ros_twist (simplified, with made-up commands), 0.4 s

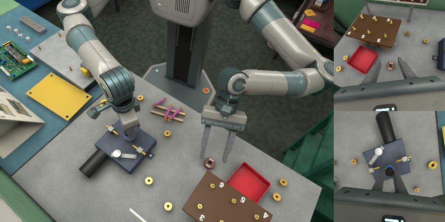R 683 110 86, 0 0 -100, -60 -80 0, 29. L 634 402 80, 56 16 -81, 28 -96 0, 62. Base. Camera 957 372 797, -48 -22 -85, -45 89 3

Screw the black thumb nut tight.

right_twist: {linear: {x: 0.000, y: 0.000, z: -0.002}, angular: {x: -0.01, y: -0.01, z: -1.90}}
right_gripper: {position: 0.000}
left_twist: {linear: {x: 0.000, y: 0.000, z: 0.000}, angular: {x: 0.00, y: 0.00, z: 0.00}}
left_gripper: {position: 0.062}
cmd_vel: {linear: {x: 0.000, y: 0.000}, angular: {z: 0.000}}
